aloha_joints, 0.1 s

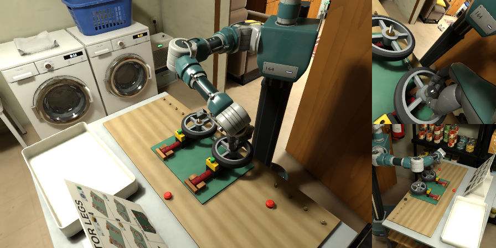R joints 96 22 -105 82 128 -100 -124, 465 -41 104, 1 0 -100, -100 -3 -1, 20, tips 14 29 124, 24 65 126, 6 63 125, -10 40 65, -21 39 59. Torso joints 681. Base. Camera 1060 118 703, -67 -39 -64, -47 88 -5
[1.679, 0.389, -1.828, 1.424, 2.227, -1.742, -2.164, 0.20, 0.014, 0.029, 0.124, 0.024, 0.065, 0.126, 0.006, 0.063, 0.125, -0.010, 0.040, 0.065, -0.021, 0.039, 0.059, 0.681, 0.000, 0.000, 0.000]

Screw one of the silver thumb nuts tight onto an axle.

[1.675, 0.482, -1.822, 1.470, 2.295, -1.580, -1.901, 0.03, 0.017, 0.053, 0.115, 0.022, 0.052, 0.122, 0.006, 0.053, 0.120, -0.010, 0.040, 0.062, -0.020, 0.039, 0.057, 0.681, 0.000, 0.000, 0.000]
